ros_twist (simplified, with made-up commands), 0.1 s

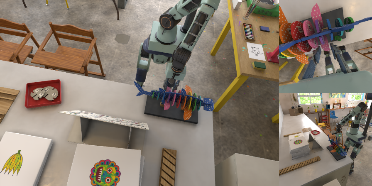R 410 63 135, -1 -1 -100, -2 -100 1, 40. Base. Camera 1120 -94 1100, -55 -1 -83, -15 98 9

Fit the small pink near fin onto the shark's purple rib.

twist: {linear: {x: -0.013, y: 0.015, z: 0.119}, angular: {x: 0.00, y: 0.00, z: 0.00}}
gripper: {position: 0.040}
cmd_vel: {linear: {x: 0.000, y: 0.000}, angular: {z: 0.00}}
